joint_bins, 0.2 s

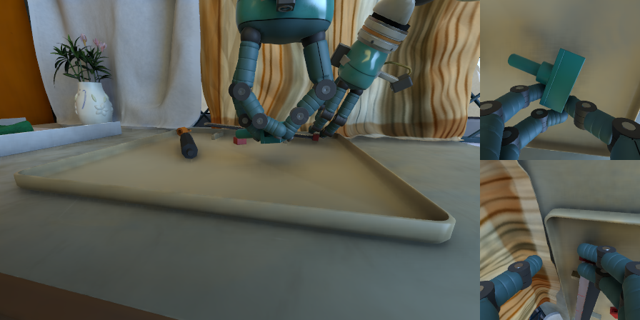R joints 99 77 -54 117 -108 67 80, 597 -162 41, 48 28 -83, -86 30 -40, 36, tips 0 -27 146, 12 26 146, -12 26 147. L joints 131 38 -74 108 -80 92 2, 406 -42 54, 0 0 -100, -13 -99 0, 4, tips 0 11 143, 12 -21 147, -12 1 140. Torso joints 264. Base. Head 0 16. Camera 177 0 84, 96 0 -28, 0 -100 0

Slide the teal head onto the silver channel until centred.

128 128 128 128 128 128 128 73 128 128 128 128 128 128 128 128 128 125 138 131 120 126 135 80 0 128 128 128 128 128 128 128 128 128 128 128 128 128 128 128
